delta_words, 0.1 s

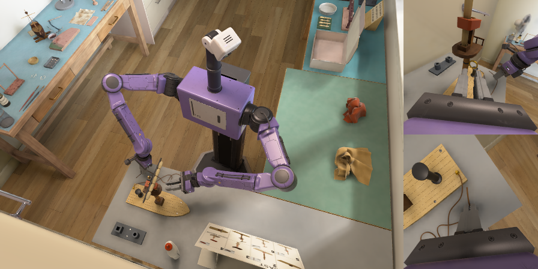R -423 1322 598, -22 95 -23, -72 1 70, 2. L -245 1186 454, -96 26 -9, -9 0 100, 17. Base. Camera 1380, -6 85 53, 100 7 0

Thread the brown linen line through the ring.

R left 6 near 17 tipnear 6 ccw 26 tipleft 3 close 2 L right 0 tipaway 0 B500500500
